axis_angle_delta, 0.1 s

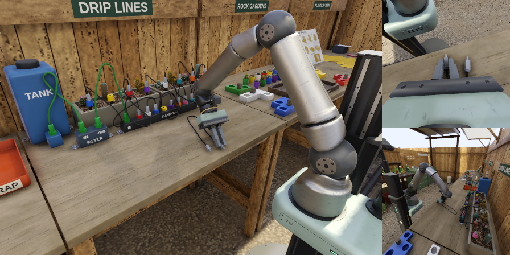R 109 -345 16, 15 67 -73, 97 -22 0, 12. Camera 695 148 495, -58 -66 -48, -75 66 2

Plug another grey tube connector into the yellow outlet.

position: 0.0 -0.4 1.1; rotation: -0.96 -0.28 0.00 0.5; gripper: 0.0
